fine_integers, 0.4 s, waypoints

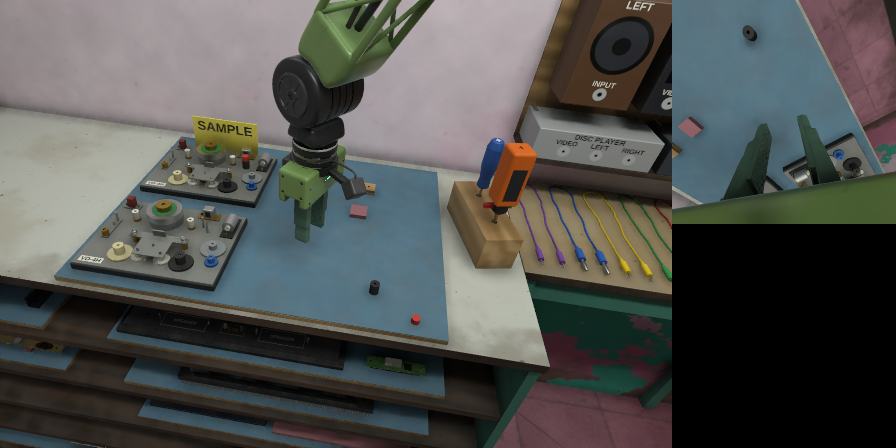R 821 109 100, 1 0 -100, -38 92 0, 35. Base. Camera 386 444 556, 58 -52 -62, -62 -78 8
82055,10879,10038,-6087,30709,-16,3469,0,0,0

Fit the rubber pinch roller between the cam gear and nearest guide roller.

74140,5983,7523,-4250,31122,21,3469,-3,-4,0
